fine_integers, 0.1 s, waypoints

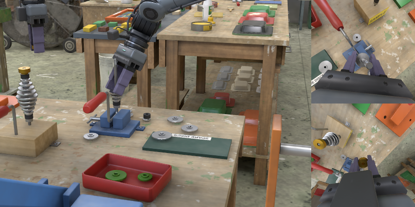R 346 -303 232, 0 0 -100, -73 -68 0, 27. L 319 -85 121, 36 -35 -87, -71 -71 0, 40. Base. Camera 1508 345 513, -91 -24 -33, -25 97 0
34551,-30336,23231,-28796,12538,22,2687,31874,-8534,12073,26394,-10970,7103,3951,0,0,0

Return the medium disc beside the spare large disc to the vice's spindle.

34458,-30279,23290,-28794,12540,23,0,31866,-8548,12103,26405,-11016,7071,5351,-22,26,-3
